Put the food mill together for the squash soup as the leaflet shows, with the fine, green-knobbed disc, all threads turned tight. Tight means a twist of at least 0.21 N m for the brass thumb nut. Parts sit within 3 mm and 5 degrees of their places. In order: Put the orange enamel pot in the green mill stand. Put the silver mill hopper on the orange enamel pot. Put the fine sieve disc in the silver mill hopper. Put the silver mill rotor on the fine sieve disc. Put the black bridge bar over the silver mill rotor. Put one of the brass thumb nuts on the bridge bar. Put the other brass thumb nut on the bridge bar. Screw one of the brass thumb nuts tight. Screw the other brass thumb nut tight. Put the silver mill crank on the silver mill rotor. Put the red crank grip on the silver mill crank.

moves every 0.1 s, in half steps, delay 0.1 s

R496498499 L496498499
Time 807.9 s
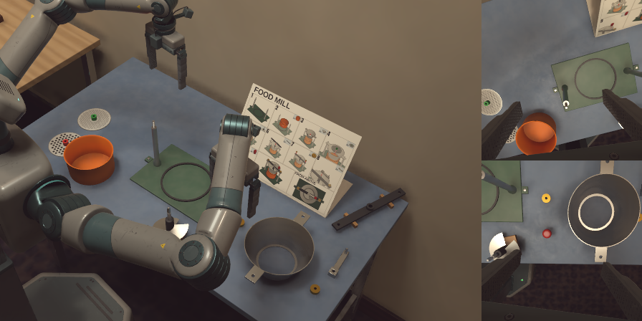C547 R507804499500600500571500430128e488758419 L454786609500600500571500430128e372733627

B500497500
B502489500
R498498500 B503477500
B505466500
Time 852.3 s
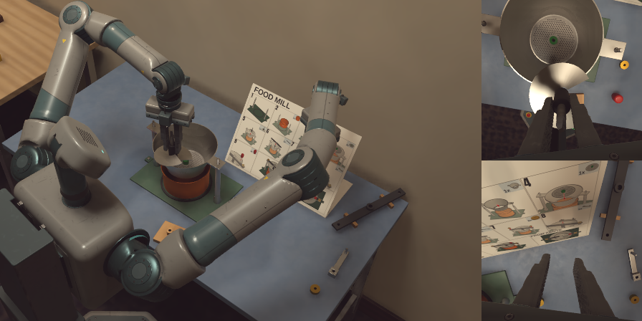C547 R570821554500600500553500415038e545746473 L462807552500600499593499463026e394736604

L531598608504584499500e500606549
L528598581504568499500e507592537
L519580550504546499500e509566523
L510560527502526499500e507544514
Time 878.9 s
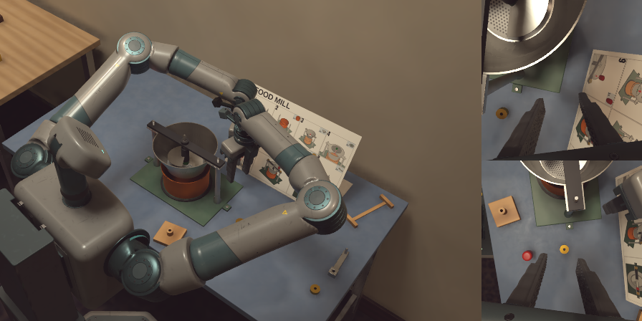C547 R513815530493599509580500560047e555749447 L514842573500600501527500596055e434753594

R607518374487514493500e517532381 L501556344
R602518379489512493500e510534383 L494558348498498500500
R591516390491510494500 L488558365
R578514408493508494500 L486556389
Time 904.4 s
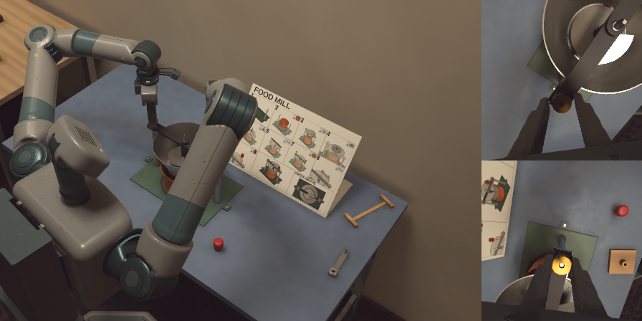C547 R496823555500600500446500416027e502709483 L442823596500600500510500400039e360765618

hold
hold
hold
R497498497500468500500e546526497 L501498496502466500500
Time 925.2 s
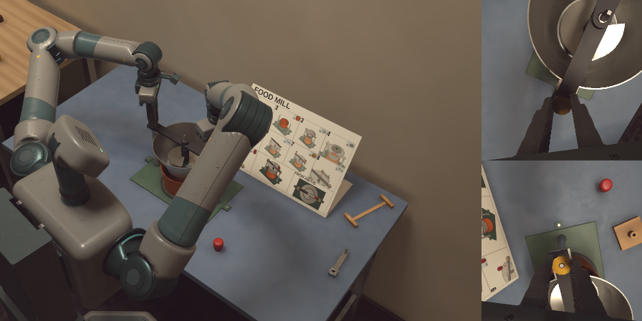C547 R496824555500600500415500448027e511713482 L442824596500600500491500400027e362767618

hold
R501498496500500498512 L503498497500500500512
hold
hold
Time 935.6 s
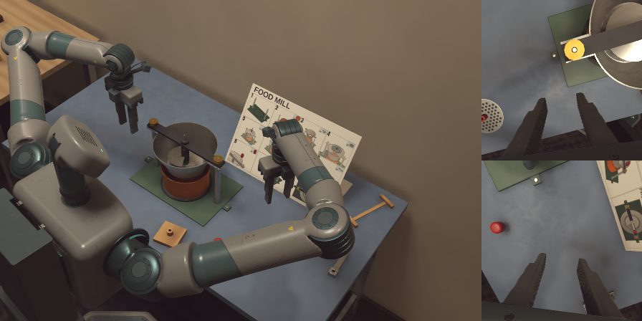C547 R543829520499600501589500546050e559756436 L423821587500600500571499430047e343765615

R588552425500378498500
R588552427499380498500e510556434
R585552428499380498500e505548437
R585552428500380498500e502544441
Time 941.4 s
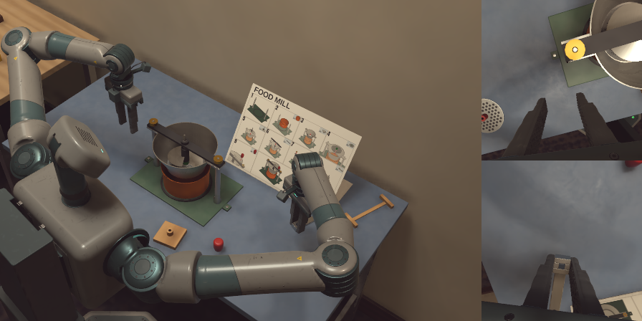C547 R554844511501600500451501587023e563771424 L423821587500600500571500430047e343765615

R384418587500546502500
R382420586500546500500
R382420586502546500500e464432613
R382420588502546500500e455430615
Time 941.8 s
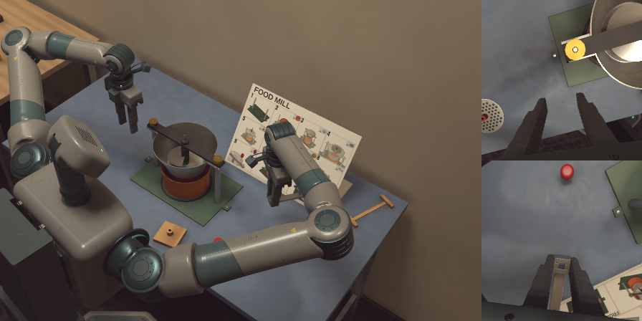C547 R535831525501600499476501597023e560761442 L423821587500600500571500430047e343765615

R382422588502546500500e447428615
R380426588500546500500e440434617
R379430590500546500500e432436617 L500498498
R377440591500546500500e424442617
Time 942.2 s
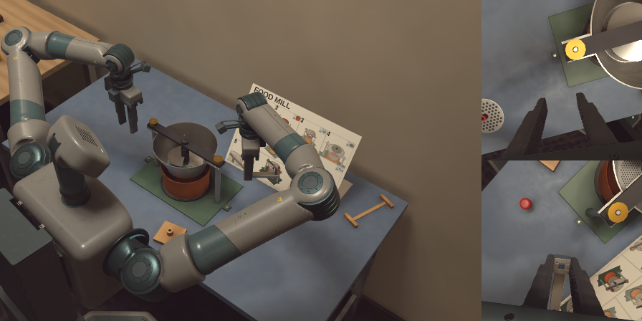C547 R516818539501600499502501600023e552749460 L423821587500600500571500430047e343765615

R376448593502548500500e416446615
R373462597502548500500e410456616
R371474596502550500500e404464616
R371484598502548500500e398474615
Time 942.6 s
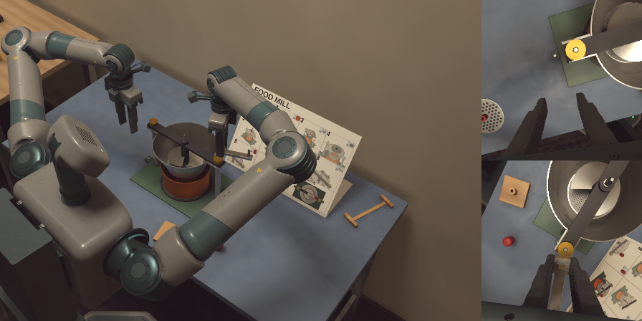C547 R496811555501600499528501596023e538740479 L423821588500600500571500430047e343765615

R374492595502546500500e393482610
R386498585502542500500e400490597
R404504571502536499500
R432510549502526499500
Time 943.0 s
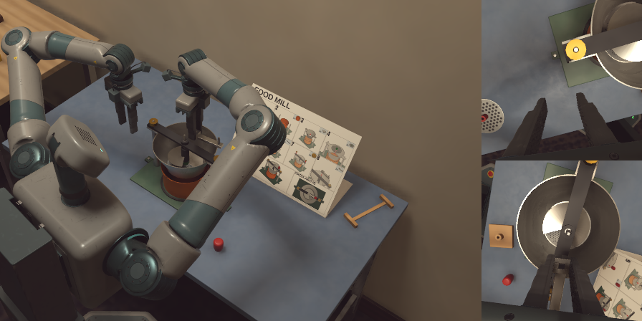C547 R476810570500600499552501586023e521735497 L423821588500600500571500430047e344765615

R460516529502516500500
R481514512
hold
hold
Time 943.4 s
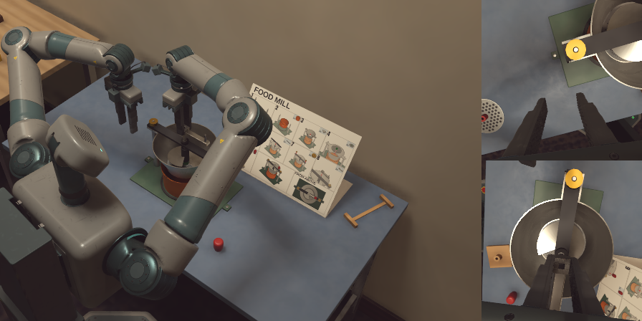C547 R469812576500600499560500580023e513736504 L423821588500600500571500430047e344765615

hold
hold
hold
R501498496
R503498495
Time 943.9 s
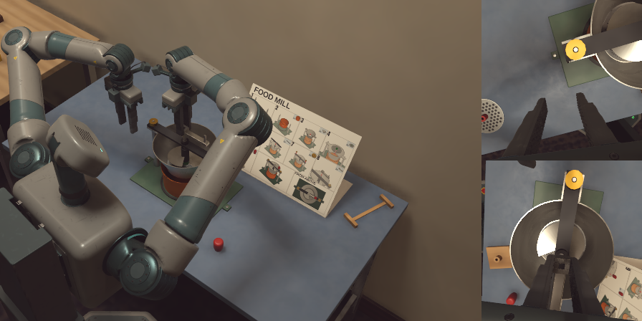C547 R468812576500600499560500580023e513736504 L423821588500600500571499430047e344765615

hold
hold
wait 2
R501500496
R501504494
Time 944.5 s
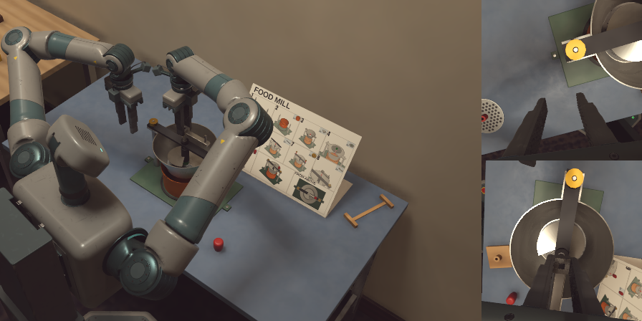C547 R469812576500600499560500580023e514736504 L423821588500600500571499430047e344765615

R501508494
R499510494498502500500
R499512496
R499512496
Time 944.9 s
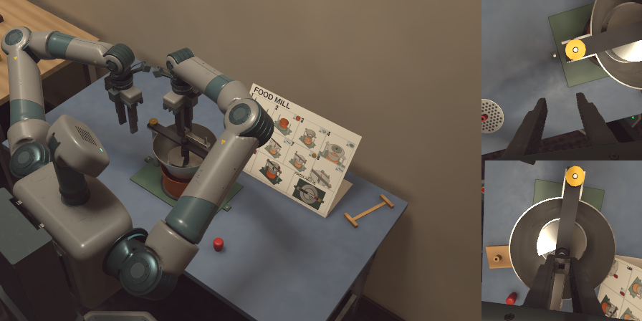C547 R469814575500600499560501580023e514737504 L423821588500600500571499430047e344765615

R500512498
R501512496
R501514496
R501514496
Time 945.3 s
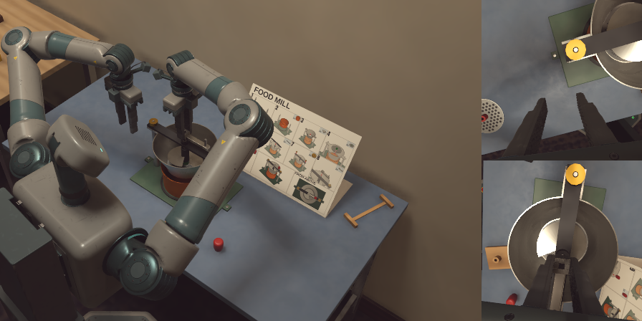C547 R469816575500600498560501580023e514738505 L423821588500600500571499430047e344765615

R500514498
R500512498
R499512498e497504503
R499512496
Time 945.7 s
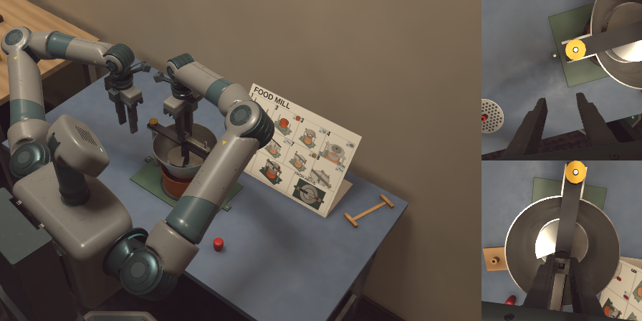C547 R469819575500600498560501580023e515740505 L423821588500600500571499430047e344765615

R499512496
R501512496
hold
hold
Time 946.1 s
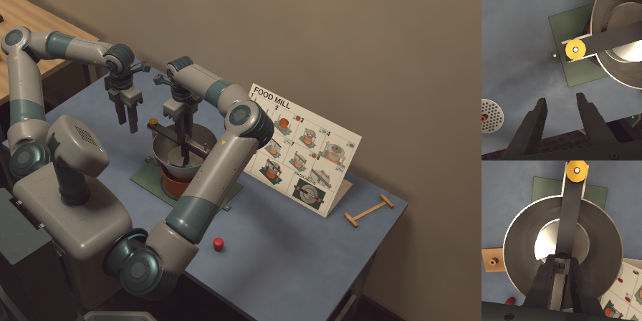C547 R469821575500600498560501580023e515740505 L423821588500600500571499430047e344765615

hold
R500498498
hold
hold
hold
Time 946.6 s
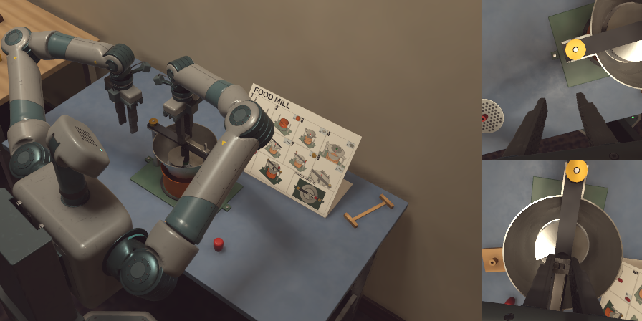C547 R469821575500600498560501580023e515740505 L423821588500600500571499430047e344765615

hold
hold
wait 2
R501498496500500500519
hold
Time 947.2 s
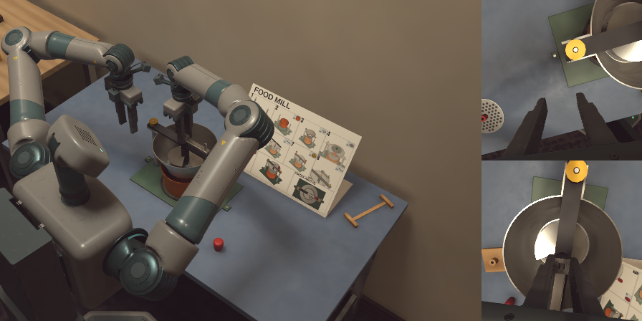C547 R469821575500600498560501580024e515740506 L423821588500600500571499430047e344765615

hold
hold
R499498498
hold
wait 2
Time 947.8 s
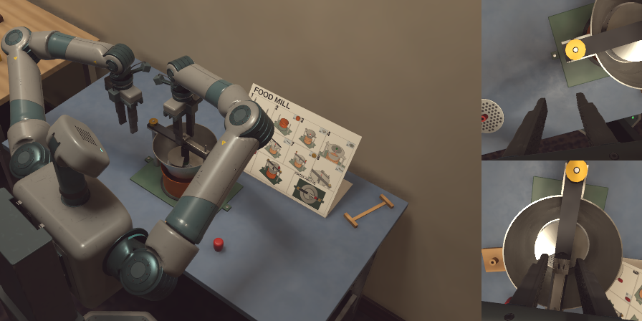C547 R469821575500600498560501580042e515740506 L423821588500600500571499430047e344765615

hold
R501492496
R501484496
R501464496
R500446492
R500440475502500499500
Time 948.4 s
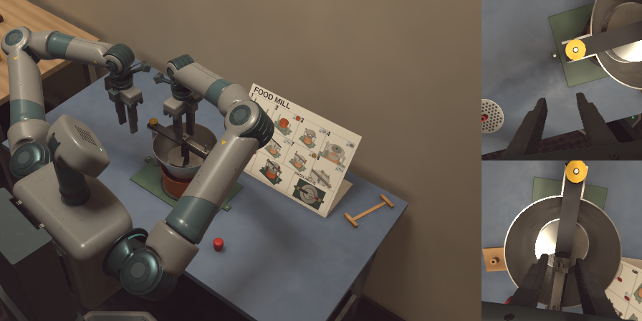C547 R469819575500600498560501580042e515739505 L423821588500600500571499430047e344765615

R500446451e511462462
R499472411500506500500e531460442
R502496381500516500513e545462427
R513528363500542502500e554466414
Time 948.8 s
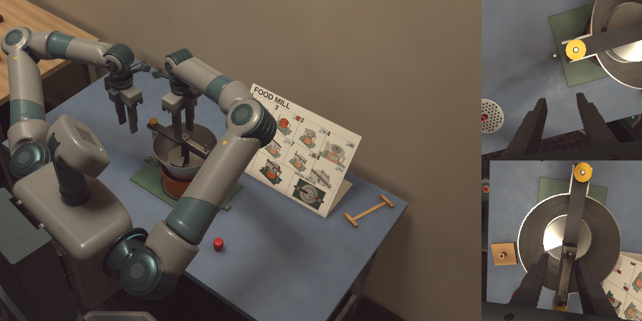C547 R469811569501600499561500579042e516733499 L423821588500600500571499430047e344765615

R528550359500568500500e555468409
R542570362500590502500e551472408
R553580369500600502500e547478411
R561588377500606502500e541482415
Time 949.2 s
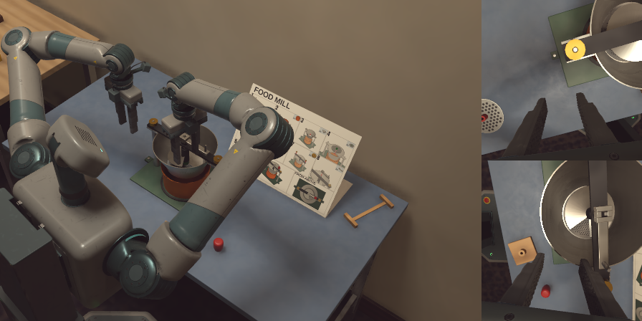C547 R473817548501600500582500557055e525727485 L423821587500600500571499430047e344765615

R564592382500608502500e537488423
R566596389500608500500e533492432
R568600391500608500500e528498443
R568602397500606500500e546526447
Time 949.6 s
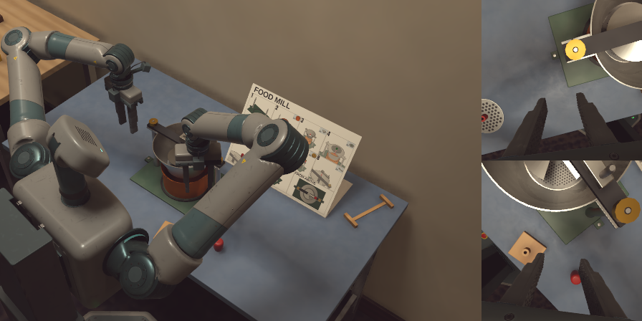C547 R483832529500600500600500501055e531724471 L423821588500600500571499430047e343765615

R565600403500602500500e577570447
R555596417500588500500e594602451
R545586433500572500500e590616458
R529568458500548500500e568598475
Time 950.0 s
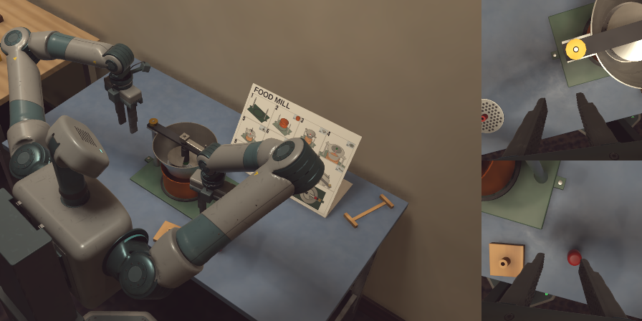C547 R494849514500600501585501447055e542732462 L423821588500600500571499430047e343766615

R514548475e544574488
R505526489500512498500e523544497
R501512494500504498500e510522500
hold
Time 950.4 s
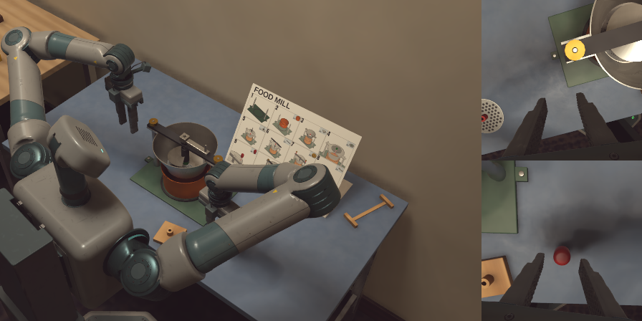C547 R498858508500600501572501430055e551745459 L423821587500600500571499430047e343765615

R500500498
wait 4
R500498500
hold
hold
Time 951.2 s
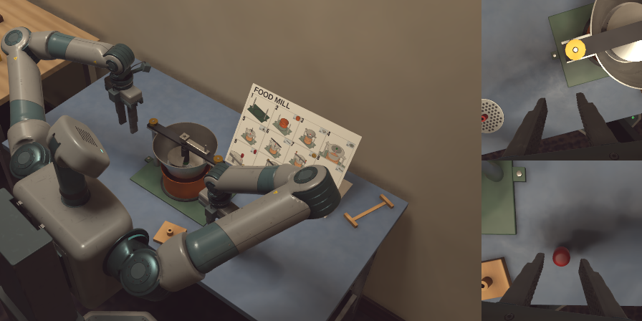C547 R498859508500600501571500430055e551746459 L423821588500600500571499430047e343765615

hold
R499500498
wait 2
R497504495
R497512495498500501500
R497530495
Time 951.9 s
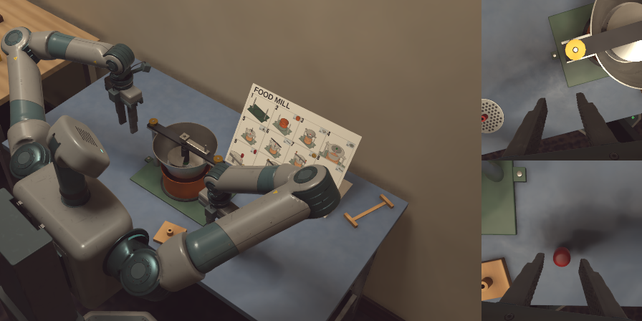C547 R498859508500600501571500430055e551746459 L423821588500600500571499430047e343765615

R499548496
R499558496500500500500e518560521
R499554498e524572512
R499542498e521562507
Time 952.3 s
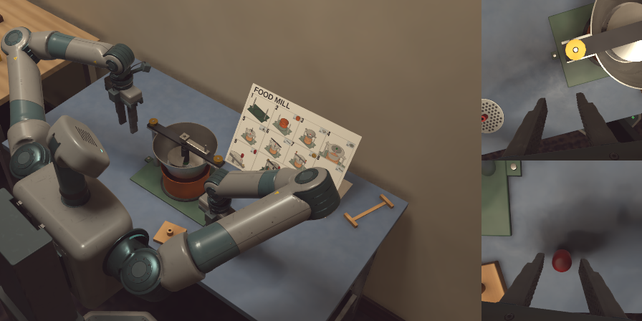C547 R498867508500600499571500430055e552752462 L423821588500600500571499430047e343765615

R499528498
hold
R500506498
hold
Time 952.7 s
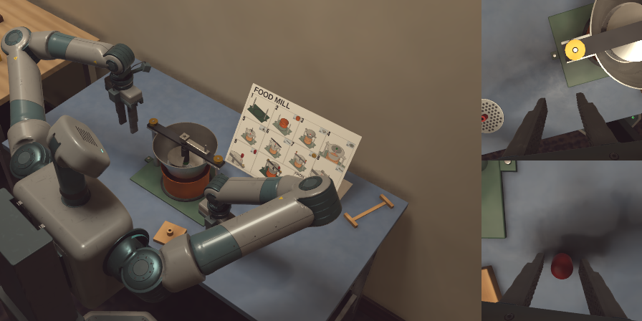C547 R498871508500600500571500430055e555760464 L423821587500600500571500430047e343765615

R500500498500500500460
R499500498500500500460
R499498498500500500461
hold
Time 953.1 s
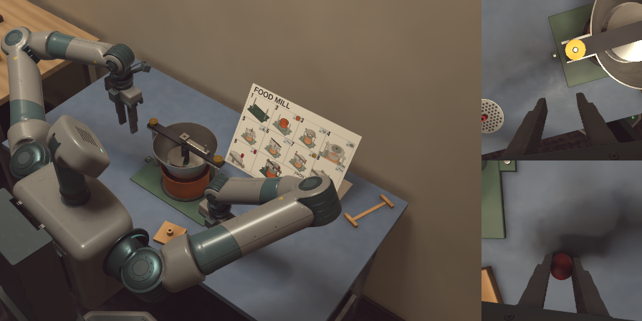C547 R498872508500600500571500430030e555760464 L423821588500600500571499430047e343765615

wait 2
R500488498
R500474500
R496440509502500500500
R490408522
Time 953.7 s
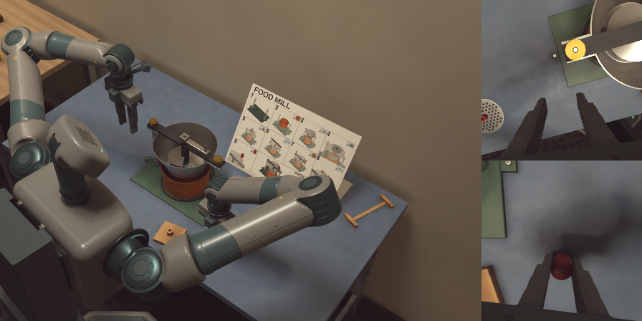C547 R498870508500600500571500430030e555759463 L423821588500600500571499430047e343765615

R483378543
R476364564502500500500e459414507
R472360582e454416518
R468360589503500503500e451426525
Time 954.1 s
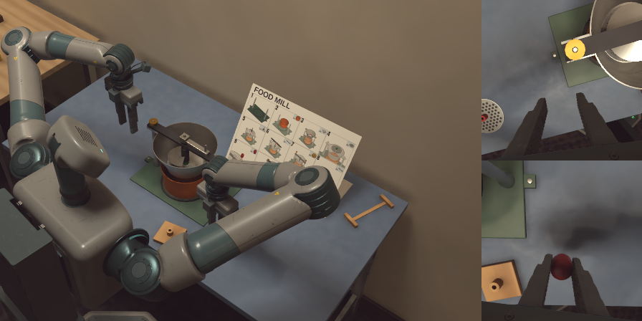C547 R496853514500600501571501430030e551747462 L423821587500600500571500430047e343765615

R468364595e451436531
R470366598503500503500e452444538
R471370602503500503500e450454545
R471374608503500503500e448460551
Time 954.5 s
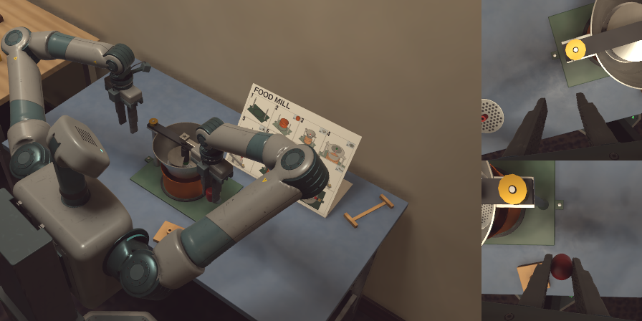C547 R491831529499600502571502430030e542736466 L423821588500600500571500430047e343765615

R478384614
R484396617504500501500
R491422611506500501500
R497450596
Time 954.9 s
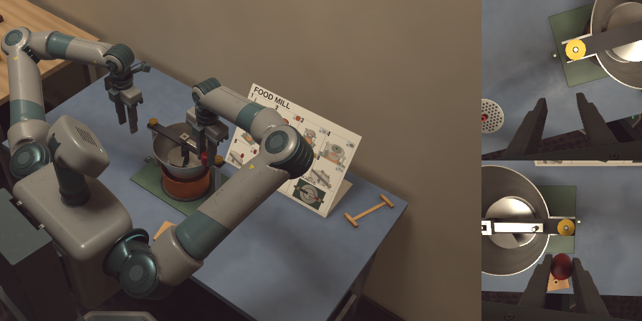C547 R487812548497600503571504430030e533730475 L423821588500600500571500430047e343765615

R500484566
R503504540
R502512517
hold
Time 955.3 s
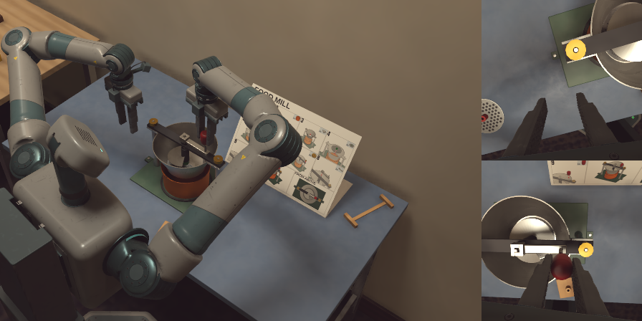C547 R486807561497600504571505430030e529731483 L423821588500600500571500430047e344765615

R500502500
hold
hold
R500500498
R501504496500500502500
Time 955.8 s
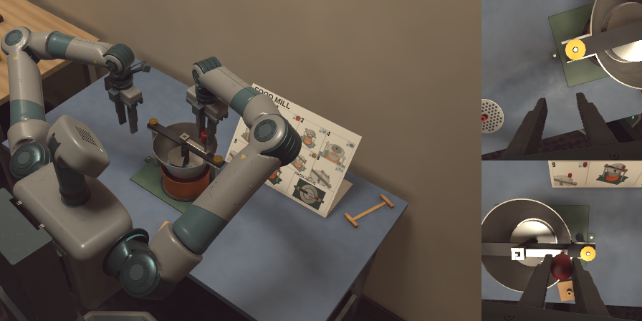C547 R486808562497600505571506430030e529731484 L423821588500600500571499430047e343765615

R501506496
R499510496498500501500
R499512496498500501500
R499512498
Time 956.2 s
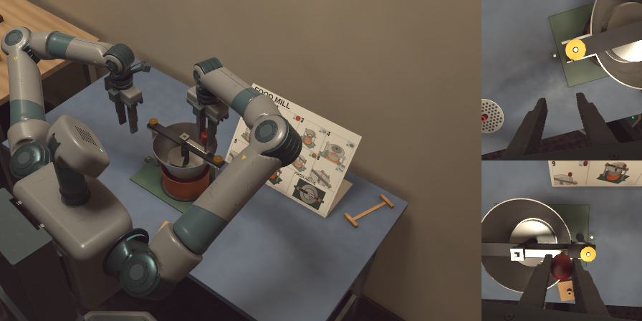C547 R486809562496600504571506430030e529732484 L423821588500600500571499430047e343765615

R499512498
R499512498e499504504
R499512498
R500512498
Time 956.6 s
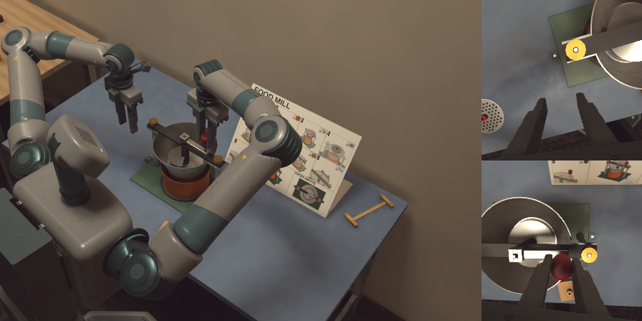C547 R486811562496600503571505430030e529733485 L423821588500600500571499430047e343765615

R499512498
R499496498
hold
R501488496
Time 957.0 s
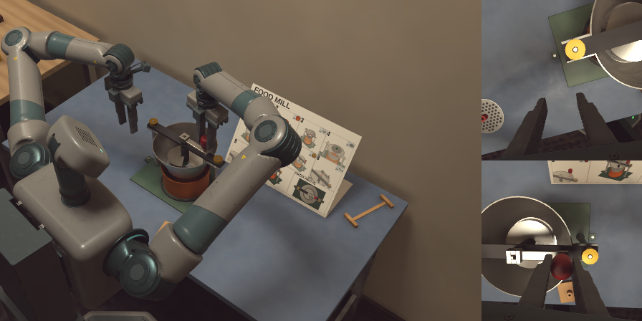C547 R486813562496600503571505430030e529734486 L423821588500600500571499430047e343766615

hold
hold
hold
R500490498
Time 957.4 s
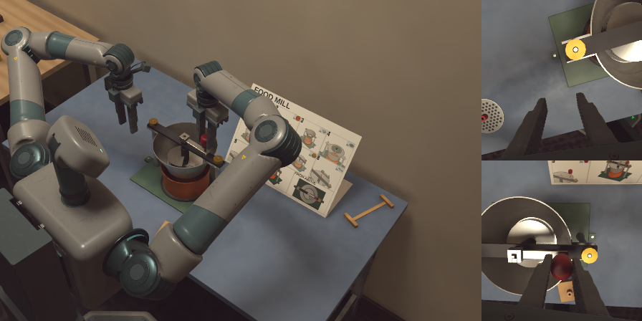C547 R486812562496600504571506430030e529733485 L423821588500600500571499430047e343766615

R501480496
hold
R499486496
hold
